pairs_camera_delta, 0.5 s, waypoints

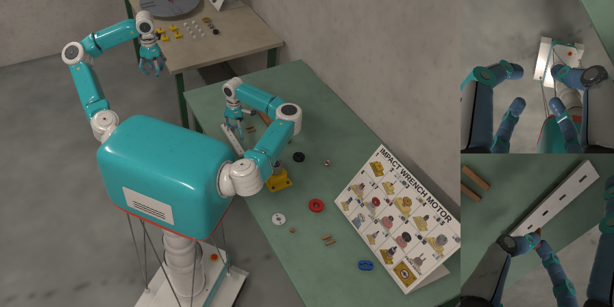R 17 -119 1802, 2 68 73, -92 30 -26, 0, tips 0 -5 123, 84 0 118, 0 6 123, -86 0 117. L -314 -344 1692, 3 68 73, 87 -38 32, 43, tips 0 28 123, 28 0 123, 0 -28 123, -29 0 123. Base. Camera 1329, -2 -68 -73

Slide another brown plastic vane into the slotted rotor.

R: position x=+71 y=+45 z=-93 rotation rx=-0.1 ry=+0.0 rz=+0.0 thumb thumb_x=+0 thumb_y=+9 thumb_z=-6 index index_x=-5 index_y=+0 index_z=+3 middle middle_x=+0 middle_y=-12 middle_z=-7 ring ring_x=+6 ring_y=+0 ring_z=+3 | L: position x=+0 y=+0 z=+0 grip=+1 thumb thumb_x=+0 thumb_y=+0 thumb_z=+0 index index_x=+0 index_y=+0 index_z=+0 middle middle_x=+0 middle_y=+0 middle_z=+0 ring ring_x=-1 ring_y=+0 ring_z=+0 | base forward=+0 left=+0 turn_left=+0.0
